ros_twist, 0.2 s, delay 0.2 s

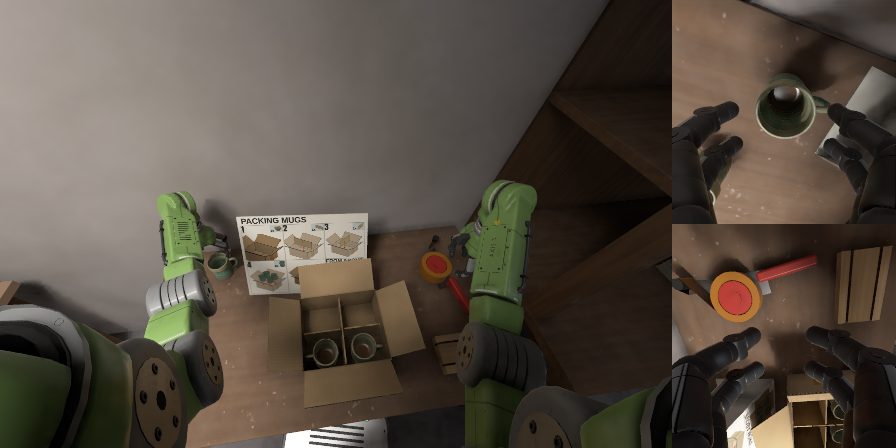R 499 -314 259, 0 -1 -100, -99 -14 0, 39, tips 18 -28 147, 18 28 146, -18 28 146, -18 -28 146. L 532 472 128, 0 0 -100, 49 -87 0, 79, tips 19 46 146, 18 -49 146, -18 -48 146, -18 48 146. Base. Head 5 52. Camera 109 7 899, 61 5 -79, 9 -100 0

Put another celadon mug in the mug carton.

right_twist: {linear: {x: 0.000, y: 0.000, z: 0.000}, angular: {x: 0.00, y: 0.00, z: 0.00}}
right_gripper: {position: 0.040}
right_thumb: {thumb_x: 0.000, thumb_y: 0.000, thumb_z: 0.000}
right_index: {index_x: 0.000, index_y: 0.000, index_z: 0.000}
right_middle: {middle_x: 0.000, middle_y: 0.000, middle_z: 0.000}
right_ring: {ring_x: 0.000, ring_y: 0.000, ring_z: 0.000}
left_twist: {linear: {x: 0.001, y: -0.002, z: -0.080}, angular: {x: -0.03, y: 0.01, z: 0.04}}
left_gripper: {position: 0.069}
left_thumb: {thumb_x: 0.000, thumb_y: 0.000, thumb_z: 0.000}
left_index: {index_x: 0.000, index_y: 0.012, index_z: 0.000}
left_middle: {middle_x: 0.000, middle_y: 0.014, middle_z: 0.000}
left_ring: {ring_x: 0.000, ring_y: -0.012, ring_z: 0.000}
cmd_vel: {linear: {x: 0.000, y: 0.000}, angular: {z: 0.00}}
head: {pan: 0.00, tilt: 0.00}
